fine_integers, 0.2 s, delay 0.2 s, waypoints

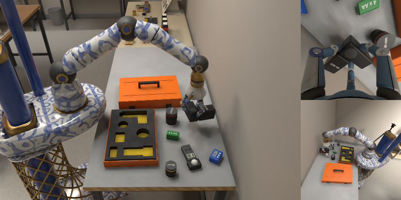R 567 -274 121, -1 0 -100, -1 100 0, 49, tips 0 -33 145, 27 16 145, -29 17 146. Base. Camera -28 -1009 916, 35 70 -62, 89 -46 -2
56713,-27429,12070,109,-31354,15,4926,0,-3267,14543,2737,1551,14522,-2901,1728,14556,0,0,0

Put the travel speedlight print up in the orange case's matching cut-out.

54587,-25535,14162,-6074,-30758,6,3440,0,-619,13421,-323,-149,12922,312,-227,12753,69,27,7
